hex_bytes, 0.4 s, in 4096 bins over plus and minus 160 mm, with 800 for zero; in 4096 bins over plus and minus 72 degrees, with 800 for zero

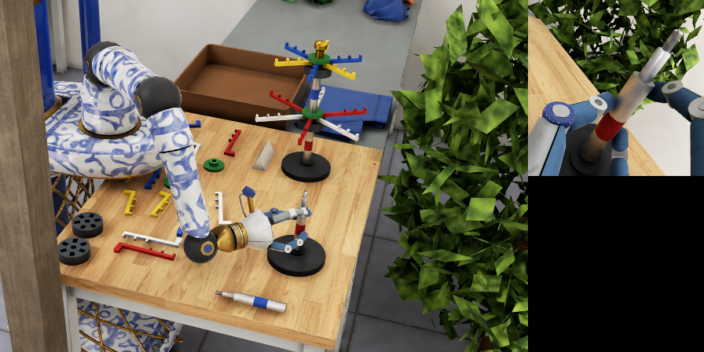R 152 1020 1385, 86 3 52, 51 2 -86, 41, tips 0 -9 147, 31 23 148, -31 23 148. Base. Camera 1132, 4 55 84, 100 -7 0

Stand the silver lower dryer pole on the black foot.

7B9800803800800800D1680077283885686D80E7B486B80A800800800
